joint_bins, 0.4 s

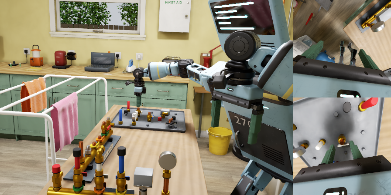R joints 90 106 -81 61 -74 78 -10, 197 -820 89, 0 0 -100, -60 -80 0, 45. L joints 133 39 -72 96 -75 115 -118, 487 210 323, 0 0 -100, 0 -100 0, 110. Torso joints 385. Base. Camera 984 629 556, -49 -84 -25, -87 50 4

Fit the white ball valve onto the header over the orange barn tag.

127 124 115 126 136 116 124 105 128 128 128 128 128 128 128 255 128 128 128 128
